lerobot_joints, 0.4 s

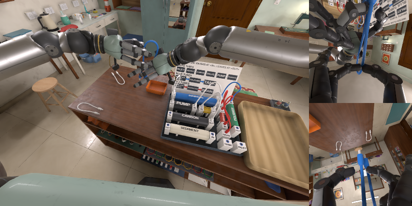R joints 102 33 -95 104 -34 10 20, 575 100 1152, 20 79 -59, -90 38 20, 24, tips 0 -21 129, 23 102 129, 0 20 131, -23 103 129. L joints 100 67 -93 113 -12 32 1, 562 85 1268, 22 -96 -17, 97 23 -1, 0, tips 0 12 129, 23 -78 145, 0 -5 131, -23 -87 141. Torso joints 754. Base. Head 6 50. Camera 132 8 1475, 63 6 -77, 10 -100 0
{"right_j1.pos": 102.4, "right_j2.pos": 32.5, "right_j3.pos": -95.2, "right_j4.pos": 103.6, "right_j5.pos": -33.9, "right_j6.pos": 10.3, "right_j7.pos": 19.7, "right_grip.pos": 19, "right_thumb_x.pos": 0.0, "right_thumb_y.pos": -21.4, "right_thumb_z.pos": 129.2, "right_index_x.pos": 23.0, "right_index_y.pos": 102.4, "right_index_z.pos": 129.1, "right_middle_x.pos": 0.0, "right_middle_y.pos": 20.2, "right_middle_z.pos": 130.8, "right_ring_x.pos": -23.0, "right_ring_y.pos": 102.6, "right_ring_z.pos": 129.0, "left_j1.pos": 100.1, "left_j2.pos": 66.6, "left_j3.pos": -93.3, "left_j4.pos": 112.7, "left_j5.pos": -11.8, "left_j6.pos": 31.7, "left_j7.pos": 1.4, "left_grip.pos": 0, "left_thumb_x.pos": 0.0, "left_thumb_y.pos": 12.0, "left_thumb_z.pos": 128.7, "left_index_x.pos": 23.0, "left_index_y.pos": -78.1, "left_index_z.pos": 145.3, "left_middle_x.pos": 0.0, "left_middle_y.pos": -5.1, "left_middle_z.pos": 130.7, "left_ring_x.pos": -23.0, "left_ring_y.pos": -86.9, "left_ring_z.pos": 141.4, "t1.pos": 754.0, "forward.pos": 0.0, "left.pos": 0.0, "turn_left.pos": 0.0, "pan.pos": 5.6, "tilt.pos": 50.5}

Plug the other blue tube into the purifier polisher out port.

{"right_j1.pos": 102.0, "right_j2.pos": 32.0, "right_j3.pos": -95.1, "right_j4.pos": 103.5, "right_j5.pos": -33.5, "right_j6.pos": 9.8, "right_j7.pos": 19.8, "right_grip.pos": 17, "right_thumb_x.pos": 0.0, "right_thumb_y.pos": -19.4, "right_thumb_z.pos": 129.2, "right_index_x.pos": 23.0, "right_index_y.pos": 101.7, "right_index_z.pos": 129.7, "right_middle_x.pos": 0.0, "right_middle_y.pos": 18.2, "right_middle_z.pos": 130.8, "right_ring_x.pos": -23.0, "right_ring_y.pos": 102.9, "right_ring_z.pos": 128.6, "left_j1.pos": 100.1, "left_j2.pos": 66.6, "left_j3.pos": -93.3, "left_j4.pos": 112.6, "left_j5.pos": -11.7, "left_j6.pos": 31.7, "left_j7.pos": 1.4, "left_grip.pos": 0, "left_thumb_x.pos": 0.0, "left_thumb_y.pos": 4.2, "left_thumb_z.pos": 123.8, "left_index_x.pos": 23.0, "left_index_y.pos": -77.8, "left_index_z.pos": 145.4, "left_middle_x.pos": 0.0, "left_middle_y.pos": 8.1, "left_middle_z.pos": 122.3, "left_ring_x.pos": -23.0, "left_ring_y.pos": -89.2, "left_ring_z.pos": 139.7, "t1.pos": 754.0, "forward.pos": -0.1, "left.pos": -0.2, "turn_left.pos": 0.0, "pan.pos": 5.6, "tilt.pos": 50.5}
